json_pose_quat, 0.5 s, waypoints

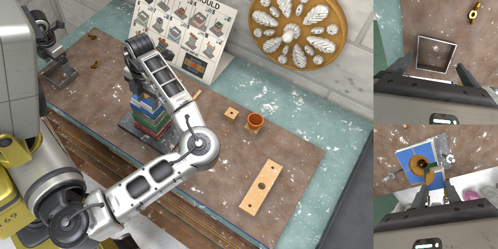R 382 19 1093, 0 -1 -100, 25 -97 1, 44. L 269 476 928, 0 0 -100, 24 -97 0, 110. Base. Camera 96 -516 1893, 34 42 -84, 78 -62 0
{"right": {"position": [0.382, 0.019, 1.093], "rotation": [0.003, 0.992, 0.124, -0.003], "gripper": 0.044}, "left": {"position": [0.269, 0.476, 0.928], "rotation": [0.001, 0.992, 0.123, -0.002], "gripper": 0.110}, "base": [0.000, 0.000, 0.000]}

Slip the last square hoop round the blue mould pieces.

{"right": {"position": [0.390, 0.026, 1.074], "rotation": [0.000, 0.990, 0.141, 0.000], "gripper": 0.032}, "left": {"position": [0.269, 0.475, 0.928]}}
